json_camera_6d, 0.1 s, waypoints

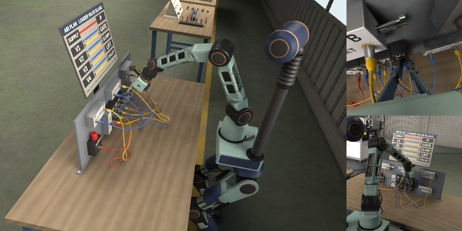R -262 -96 1474, -63 54 55, 19 -58 79, 12. Base. Camera 955, 11 -80 -59
{"arm": {"position": [-0.262, -0.096, 1.474], "rotation": [-0.750, -0.608, -0.260, 0.194, -0.578, 0.792], "gripper": 0.012}, "base": [0.000, 0.000, 0.000]}

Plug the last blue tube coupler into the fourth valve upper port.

{"arm": {"position": [-0.261, -0.094, 1.474], "rotation": [-0.757, -0.602, -0.255, 0.188, -0.574, 0.797], "gripper": 0.026}, "base": [0.000, 0.000, 0.000]}
